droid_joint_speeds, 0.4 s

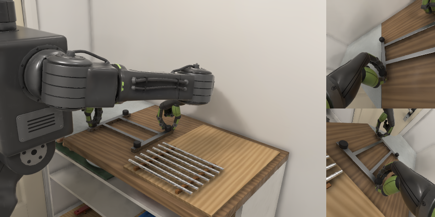R joints 81 21 -96 54 126 -70 -84, 548 -78 34, 0 -1 -100, -29 96 -1, 19, tips 15 30 124, 24 65 125, 6 64 125, -10 40 64, -21 40 57. L joints 75 42 -101 135 33 -100 116, 372 149 35, 0 0 -100, -93 -36 0, 21, tips 15 -29 124, 24 -65 126, 7 -65 125, -10 -40 66, -21 -39 59. Torso joints 405. Base. Camera -284 -731 524, 72 59 -37, 65 -76 4

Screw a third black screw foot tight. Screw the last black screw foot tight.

[0.20, 0.40, -0.40, 0.89, -0.42, 1.15, 1.67, 0.97, 0.003, 0.015, -0.006, -0.002, -0.012, -0.004, 0.000, -0.012, -0.005, 0.000, 0.000, -0.007, 0.002, 0.003, -0.006, 0.29, 0.65, -0.33, 0.01, -0.10, 1.61, -1.66, 0.96, 0.003, -0.036, -0.014, -0.004, 0.025, -0.008, -0.003, 0.024, -0.010, 0.000, 0.000, -0.012, 0.002, -0.004, -0.009, 0.005, 0.000, 0.000, 0.000]
